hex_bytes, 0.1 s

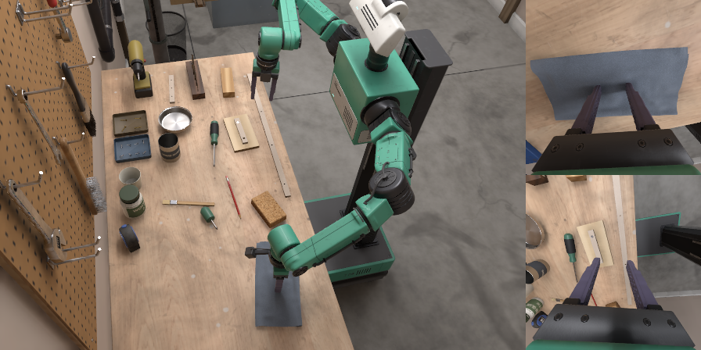R 34 1082 1131, -7 100 0, 100 7 -2, 50. L 85 1240 551, 0 100 0, -1 0 100, 46. Camera 2134, 3 80 60, 100 -3 0

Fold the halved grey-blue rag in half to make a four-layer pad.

8007FB80280080080061280080080080080080077B
